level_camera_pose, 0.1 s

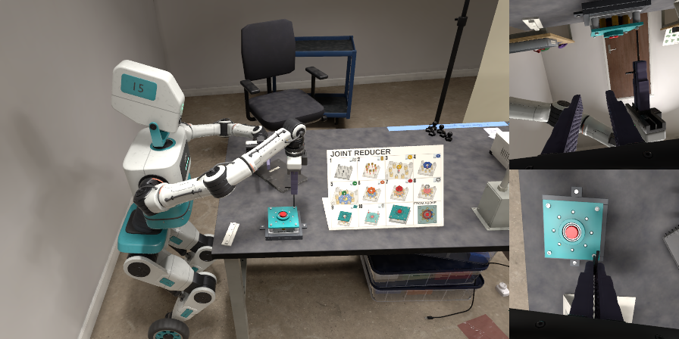R 97 846 1058, 0 100 0, 10 0 99, 3. L -19 828 1199, 3 1 -100, 100 0 3, 36. Base. Camera 990, -3 57 82, 100 6 0
R524712514500600500510500599003 L495707550503501400600500503036 B500500500

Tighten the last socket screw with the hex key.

R524712514500600500511500599000
